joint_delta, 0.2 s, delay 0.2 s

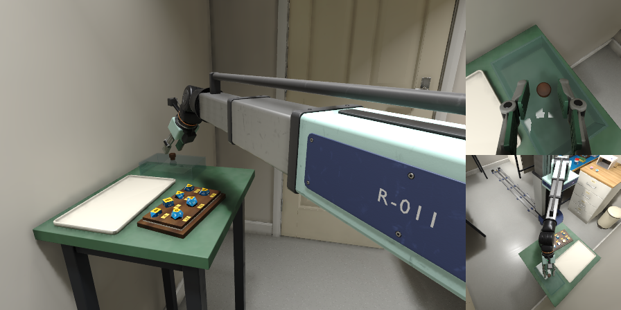R joints 50 91 168 162 16 -49 157, 695 -687 90, 59 -38 -72, -54 -84 0, 38. Torso joints 567. Base. Camera 274 89 337, 26 -92 -31, -96 -26 -2

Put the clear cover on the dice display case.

R499483502502503517495500 B500500500
